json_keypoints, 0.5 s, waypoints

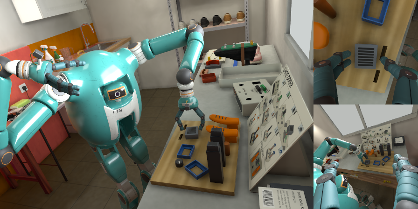R 295 -225 445, 54 76 -37, 68 -65 -34, 126, tips 0 -75 146, 12 74 147, -12 74 147. L 437 135 64, 12 -17 -98, -83 -55 0, 70, tips 0 44 146, 12 -42 146, -12 -43 147. Base. Camera 1030 -527 644, -69 57 -44, 70 69 -20
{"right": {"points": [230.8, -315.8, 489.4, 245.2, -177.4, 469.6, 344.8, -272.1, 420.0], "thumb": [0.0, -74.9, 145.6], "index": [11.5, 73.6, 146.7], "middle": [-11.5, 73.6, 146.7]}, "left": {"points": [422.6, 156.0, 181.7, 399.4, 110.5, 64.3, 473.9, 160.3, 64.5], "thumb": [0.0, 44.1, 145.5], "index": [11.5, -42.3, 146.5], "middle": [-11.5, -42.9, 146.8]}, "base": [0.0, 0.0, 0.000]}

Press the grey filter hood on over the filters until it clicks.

{"right": {"points": [230.8, -315.5, 489.7, 245.2, -177.2, 469.9, 344.8, -271.8, 420.3]}, "left": {"points": [423.4, 155.2, 163.6, 401.0, 110.2, 46.2, 473.9, 158.8, 46.4], "thumb": [0.0, 43.3, 145.5], "index": [11.5, -42.2, 146.5], "middle": [-11.5, -41.9, 145.9]}, "base": [-0.2, -0.1, 0.000]}
